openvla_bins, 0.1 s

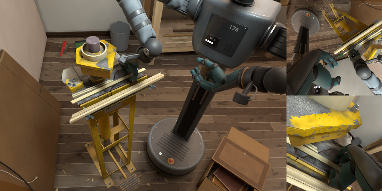R -63 -74 849, -11 71 69, -58 -61 54, 14, tips 17 25 107, 18 65 108, 6 42 75, -10 40 65, -22 39 59. L 169 -88 630, -63 -64 43, 8 -61 -79, 30, tips 15 -24 124, 23 -69 125, 6 -69 125, -10 -40 66, -21 -39 60. Camera 1650, 8 -61 -79

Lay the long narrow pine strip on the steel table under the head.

130 121 122 128 128 128 43 128 130 128 128 128 128 128 128 128 128 128 128 128 128 128 127 128 128 128 128 128 80 128 128 128 128 128 128 128 128 128 128 128 128 128 128 128
